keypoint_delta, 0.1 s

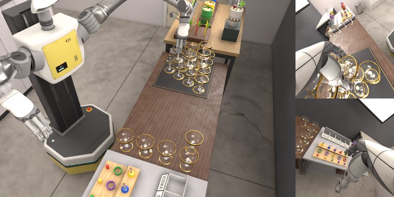R -386 641 490, 0 100 0, 82 0 -57, 104, tips 9 -10 133, 25 112 135, 7 113 135, -11 113 131. L 200 838 1265, 0 100 -1, 14 1 99, 93, tips 10 4 134, 26 -106 135, 7 -105 135, -11 -45 64. Base. Camera 1043, 0 72 69, 100 0 0

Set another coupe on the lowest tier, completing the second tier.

R500500500 L499483499501499506500501497t500501500i500499500m500499500r500501506
